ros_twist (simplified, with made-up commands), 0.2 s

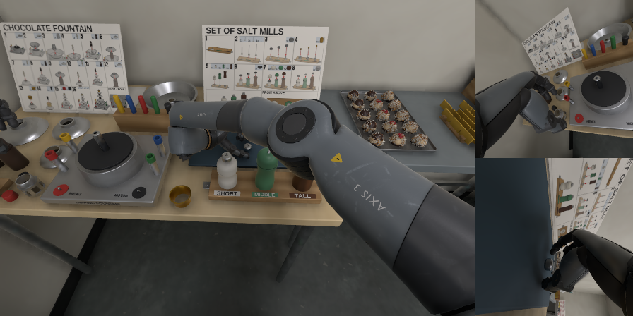R 628 -31 889, -6 -80 -59, 96 -21 19, 36, tips 15 9 123, 26 78 125, 6 44 74, -13 41 66. L 443 445 1106, 0 1 -100, -89 -46 0, 56, tips 17 -10 124, 27 -83 125, 6 -83 124, -13 -40 66. Base. Head 0 49. Camera 128 0 1393, 66 0 -75, 0 -100 0

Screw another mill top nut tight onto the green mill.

right_twist: {linear: {x: 0.000, y: 0.023, z: 0.016}, angular: {x: 0.00, y: 0.00, z: 0.00}}
right_gripper: {position: 0.037}
right_thumb: {thumb_x: 0.007, thumb_y: 0.008, thumb_z: 0.000}
right_index: {index_x: 0.000, index_y: 0.000, index_z: 0.000}
right_middle: {middle_x: 0.000, middle_y: 0.000, middle_z: 0.000}
right_ring: {ring_x: 0.000, ring_y: 0.000, ring_z: 0.000}
left_twist: {linear: {x: 0.000, y: 0.000, z: 0.000}, angular: {x: 0.00, y: 0.00, z: 0.00}}
left_gripper: {position: 0.056}
left_thumb: {thumb_x: 0.000, thumb_y: 0.000, thumb_z: 0.000}
left_index: {index_x: 0.000, index_y: 0.000, index_z: 0.000}
left_middle: {middle_x: 0.000, middle_y: 0.000, middle_z: 0.000}
left_ring: {ring_x: 0.000, ring_y: 0.000, ring_z: 0.000}
cmd_vel: {linear: {x: 0.000, y: 0.000}, angular: {z: 0.00}}
head: {pan: 0.00, tilt: 0.00}
